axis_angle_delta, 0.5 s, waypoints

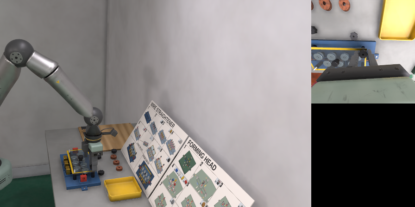R 207 -426 61, 0 0 -100, -73 -69 0, 27. Base. Camera -945 -993 807, 91 25 -33, 29 -96 7

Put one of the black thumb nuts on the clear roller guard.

position: 0.0 -0.1 -0.1; rotation: 0.00 0.00 -1.00 65.3; gripper: 1.3
base: 0.0 0.0 0.0
